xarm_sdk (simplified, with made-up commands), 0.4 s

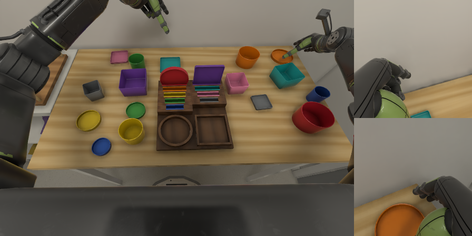R 687 -527 51, 39 37 -84, 69 -72 1, 96, tips 15 -12 123, 21 104 125, 4 107 125, -12 107 122, -28 105 102. L 653 28 205, 2 -55 -84, -100 -3 0, 71, tips 15 12 123, 15 -104 124, 6 -44 74, -10 -40 67, -21 -39 59. Base. Head -1 61. Camera 90 -3 509, 49 -1 -87, -1 -100 0
right.set_servo_cartesian([687.1, -526.8, 51.1, 179.6, -32.7, 43.9])
right.set_gripper_position(850)
right.move_thumb(15.3, -12.1, 123.0)
right.move_index(21.2, 103.9, 124.8)
right.move_middle(4.1, 106.6, 125.4)
right.move_ring(-12.1, 107.2, 121.8)
right.move_little(-27.8, 104.6, 101.9)
left.set_servo_cartesian([652.9, 28.1, 204.5, -179.7, -33.2, -88.5])
left.set_gripper_position(629)
left.move_thumb(15.1, 12.3, 123.0)
left.move_index(15.3, -103.6, 124.4)
left.move_middle(6.0, -43.8, 74.4)
left.move_ring(-9.6, -39.7, 66.5)
left.move_little(-21.0, -38.7, 59.4)
base.move(0.0, 0.0, 0.0)
head.move(-0.8, 60.8)

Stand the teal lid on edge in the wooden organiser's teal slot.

right.set_servo_cartesian([687.1, -527.1, 51.0, 179.5, -32.7, 43.9])
right.move_thumb(15.3, -12.2, 123.3)
right.move_index(21.3, 105.2, 124.2)
right.move_middle(4.1, 105.9, 125.7)
right.move_ring(-12.2, 107.3, 121.7)
right.move_little(-27.8, 104.9, 101.9)
left.set_servo_cartesian([652.9, 28.1, 192.3, -179.7, -33.2, -88.5])
left.set_gripper_position(630)
left.move_thumb(15.0, 12.0, 123.1)
left.move_index(16.1, -105.7, 124.2)
left.move_middle(6.0, -43.8, 74.3)
left.move_ring(-9.7, -39.9, 66.5)
left.move_little(-20.5, -38.6, 60.1)
base.move(-0.1, -0.1, 0.0)
head.move(-0.6, 60.8)
